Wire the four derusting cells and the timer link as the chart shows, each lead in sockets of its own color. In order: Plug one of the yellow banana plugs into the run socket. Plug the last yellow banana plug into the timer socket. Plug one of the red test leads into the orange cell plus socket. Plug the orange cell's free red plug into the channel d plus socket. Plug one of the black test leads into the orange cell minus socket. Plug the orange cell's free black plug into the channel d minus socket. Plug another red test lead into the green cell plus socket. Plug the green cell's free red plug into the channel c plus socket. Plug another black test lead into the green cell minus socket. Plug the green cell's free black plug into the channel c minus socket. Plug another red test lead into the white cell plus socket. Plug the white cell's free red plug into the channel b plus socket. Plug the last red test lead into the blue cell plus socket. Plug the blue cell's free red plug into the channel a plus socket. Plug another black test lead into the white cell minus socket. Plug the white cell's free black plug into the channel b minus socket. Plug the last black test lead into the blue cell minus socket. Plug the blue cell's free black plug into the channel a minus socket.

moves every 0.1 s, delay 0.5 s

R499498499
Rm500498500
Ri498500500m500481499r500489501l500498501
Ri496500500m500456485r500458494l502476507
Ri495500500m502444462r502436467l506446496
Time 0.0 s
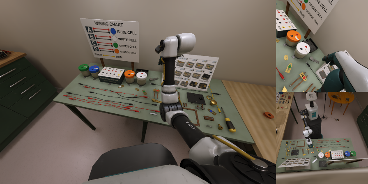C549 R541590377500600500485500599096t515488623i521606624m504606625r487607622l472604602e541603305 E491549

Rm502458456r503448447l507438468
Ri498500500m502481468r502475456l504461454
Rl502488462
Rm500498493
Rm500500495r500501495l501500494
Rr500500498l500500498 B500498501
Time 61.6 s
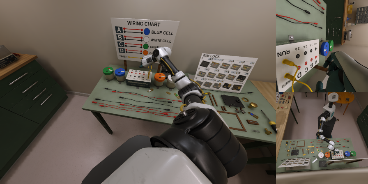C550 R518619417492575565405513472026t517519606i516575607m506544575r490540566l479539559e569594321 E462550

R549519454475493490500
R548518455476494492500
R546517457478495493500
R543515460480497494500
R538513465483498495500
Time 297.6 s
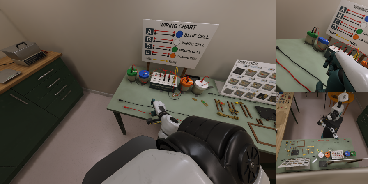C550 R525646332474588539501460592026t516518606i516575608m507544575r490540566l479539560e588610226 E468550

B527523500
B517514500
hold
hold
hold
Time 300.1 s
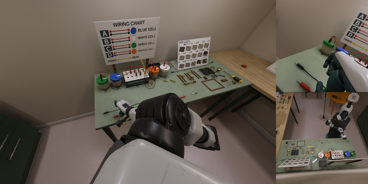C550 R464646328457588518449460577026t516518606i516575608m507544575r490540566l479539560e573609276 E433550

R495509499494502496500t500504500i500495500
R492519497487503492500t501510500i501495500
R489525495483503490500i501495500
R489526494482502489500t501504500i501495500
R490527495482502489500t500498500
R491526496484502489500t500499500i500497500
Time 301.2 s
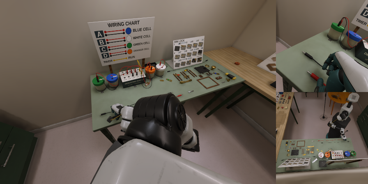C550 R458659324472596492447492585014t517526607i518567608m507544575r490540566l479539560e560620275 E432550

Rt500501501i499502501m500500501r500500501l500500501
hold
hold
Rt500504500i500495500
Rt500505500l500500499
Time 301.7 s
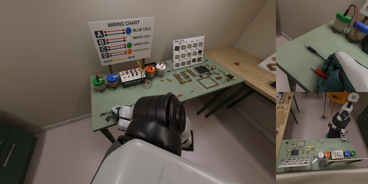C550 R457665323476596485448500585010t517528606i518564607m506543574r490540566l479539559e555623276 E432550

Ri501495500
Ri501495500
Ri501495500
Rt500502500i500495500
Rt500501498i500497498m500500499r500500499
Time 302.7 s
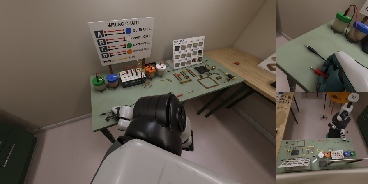C550 R457665323476596486448500585001t517534607i518557609m506543574r490540566l478539559e555623277 E432550

R498491499m500500497r500500497l500500498
R499488500i503484490m500500497r500500497l500500498
R499487500
R499486499m500500497r500501497l500501498
R499486499
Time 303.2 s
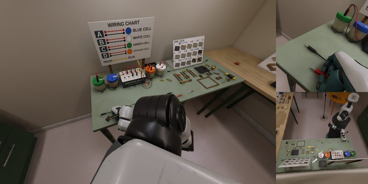C550 R457665323476596486448500585000t518536605i519556607m507544570r490540562l479540556e555623276 E432550

R498490499m500500497l500501498
hold
Rm500501498r500501499l500501499
R499499499
hold
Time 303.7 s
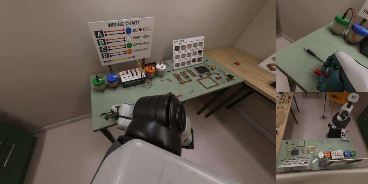C550 R457660323476596486448500585000t517536606i519556608m507544566r490540558l478541553e556622278 E432550

Rr499501499
hold
R499492499
R498484499500501500500
R497477505504498499500
R494476513510494497500
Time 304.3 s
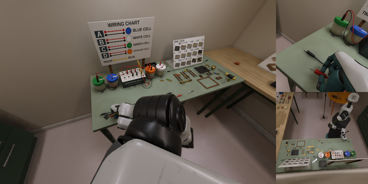C550 R457658323476596486448500585000t517536606i519556608m507545563r490542556l478542551e556622279 E432550

R491479525518489494500
R487482535524487492500
R484481547530485490500
R483477555534484488500
R483474561536485485500
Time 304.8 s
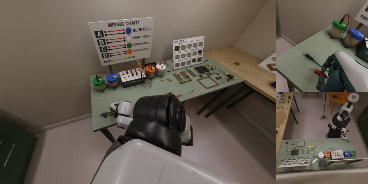C550 R457653325477597488446498584000t517536606i519556608m507545563r490542556l478542551e556622281 E432550

R482473564536486483500
R482473565534488482500
R483473565533489482500
R485473565531490482500
R487473565529490481500
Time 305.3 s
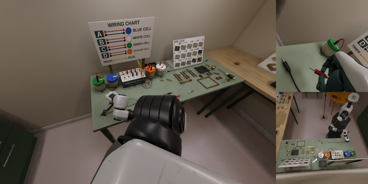C550 R452643347491595528426474563000t517536606i519556608m507545563r490542556l478542551e551621297 E432550

R488474564527491481500
R490476560525491481500
R492479554521492483500
R494481546517493485500
R495485538513494488500
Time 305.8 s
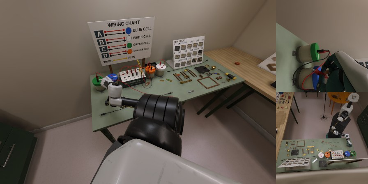C550 R445630380506568573409474532000t517536606i519556608m507545563r490542556l478542551e541617315 E432550

R496488531511495491500
R498492519507497495500
hold
hold
R500498498500500500500
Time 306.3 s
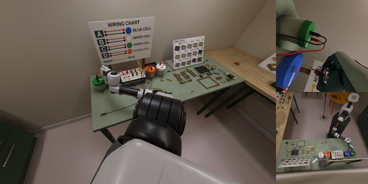C550 R441618407510536593401494513000t517536606i519556608m507545563r490542556l478542551e533610327 E432550

hold
hold
hold
hold
hold
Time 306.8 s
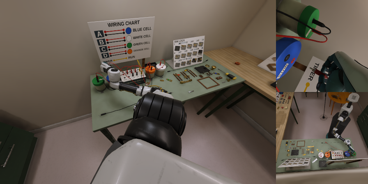C550 R441616414508527596400499509000t517536606i519556608m507545563r490542556l478542551e530608330 E432550

R500498498
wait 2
R500498499
hold
R500504499501500499500
R499519499503500497500
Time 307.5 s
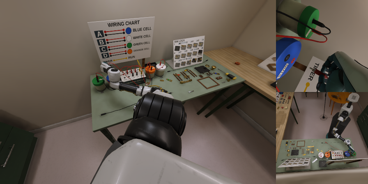C550 R441616414508527596400499509000t517536606i519556608m507545563r490542556l478542551e530608330 E432550

R499531499504500496500
R499531499
R499521499501500498500
R500513499
R500508498
Rt503515491i503484488r500501500
R500500499
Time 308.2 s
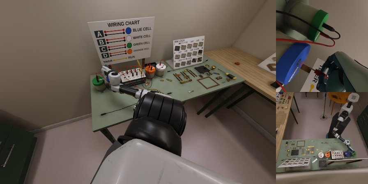C550 R441624414510524597400503509000t517536606i519556608m507545563r490542556l478542551e528612327 E432550

hold
hold
R500501499
R500504499t503518489i504482486
R500509498
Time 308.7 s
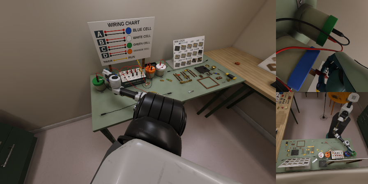C550 R441629414510523597400504509000t518536606i519556608m507545563r490542556l478542551e527615324 E432550

R501513498
R501516498t503520487i505480486
R501517498
R501518498499500500500
R501515498t505521487
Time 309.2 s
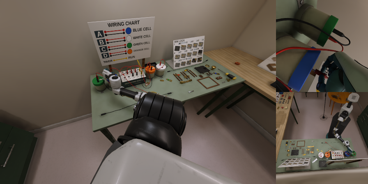C550 R441630414510523597400504509000t517535606i519556608m507545563r490543556l478542551e526615324 E432550

R501512498
hold
hold
hold
R500504498t505519488i504481486m500500501
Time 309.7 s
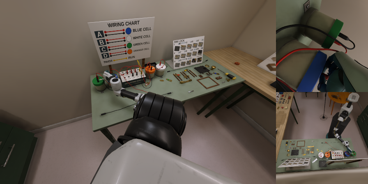C550 R441635414509523597400503509000t515536606i518556609m507545563r490543556l478542551e525616323 E432550

R500503499t504510494i502490493m500499505r500498503l500499501
R500502499t503500499i500502498m500498508r500499505l501499504
R500500499t502496501i499506499m500499507r500498506l501498505
R500499499t502496500i499507499
R499494499t501495501i499506500m500500502r500500502
R499485500500500501500t501498500m500500502r500500502l500500502
R499475500498500502500i500500501m500500502r500500502l500500502
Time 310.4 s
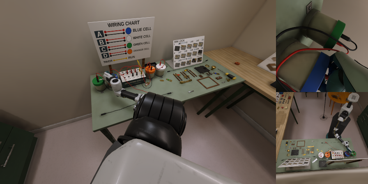C550 R441636414509523597400503509000t515536606i518556609m507544564r490542557l478542551e525617322 E432550

R500469500497500502500t500501500i500498500m500501503r500500502
R500470500497500502500r500500502l500500501
R500480500l500500501
hold
hold
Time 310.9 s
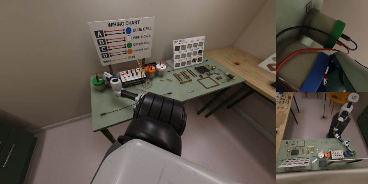C550 R441635414509524597400503509007t518531607i518564607m507543572r490541563l479540557e526616322 E432550

R499498499l501499501
hold
Rt500504500i501495500
hold
Rt500504500
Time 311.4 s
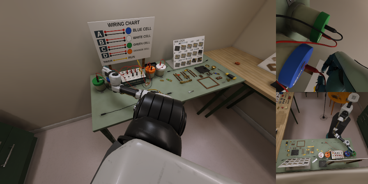C550 R441625414509528596400501509006t518532607i518562608m507544574r490541566l478540559e528612326 E432550

Ri500495500
Rt500502500i500495500
Rt499497500i500495500
Rt500496500i501495500
Ri501495499
Ri501495499
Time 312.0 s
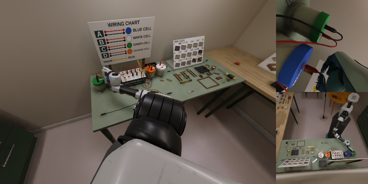C550 R441625414509527596400501509000t518536607i519557608m507544574r490541566l479539560e528612326 E432550

Rt501512494i502491493m500500498r500500499l500500499
Rt502523486i504482485m500500497r500500497l500500497
Rt504530478i506477476l501500497
R500501498t504528480i506477478m500500497r500500497
R500507498m500500497r500500497l501501497
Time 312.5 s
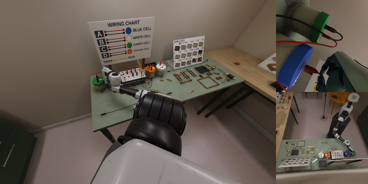C550 R441625414509527596400501509000t518533607i520550608m507544574r490541566l479539560e528612326 E432550

R501514497t505526480i506477478m500500497
R502521497t505527479m500500497r500500497
R502522497m500500497r500501497l500500498
R502519499i506476477m500500497l500500498
R503513501m500500497r500501497l500500498
